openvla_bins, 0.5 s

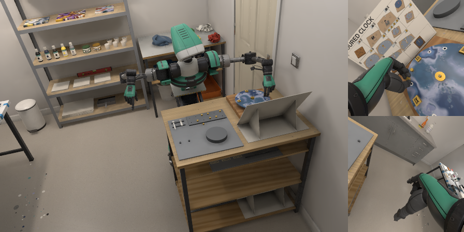R -277 -83 1985, 12 80 59, -14 60 -79, 70, tips 15 -12 123, 16 102 125, 6 44 74, -10 40 66, -22 39 60. L 653 -154 2003, 11 80 59, 7 -60 80, 6, tips 15 -37 124, 23 -57 125, 7 -58 125, -10 -43 56, -22 -42 51. Base. Camera 1246, -12 -80 -59

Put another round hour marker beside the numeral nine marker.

128 128 128 128 128 128 185 128 128 128 128 128 128 128 128 128 128 128 128 128 128 128 136 139 137 128 128 128 0 128 128 128 128 128 128 128 128 128 128 128 128 128 128 128 128 128 128
